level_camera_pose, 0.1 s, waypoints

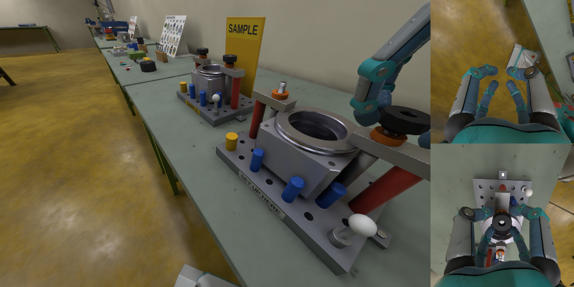R 172 65 113, 0 100 0, -99 0 13, 43, tips 0 -28 123, 28 0 123, 0 28 123, -28 0 123. L -349 -75 278, 0 100 1, 72 0 70, 24, tips 0 19 123, 19 0 123, 0 -19 123, -19 0 124. Base. Camera 1034, 0 66 75, 100 0 0
R543516278500600500401500513043t500500500i500500500m500500500r500500500 L413481319500600501572500570024t500500500i500500500m500500500r500500500 B500500500

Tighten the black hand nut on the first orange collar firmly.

R543516278500600500407500464043 L413481319500600501572500569025 B500500501
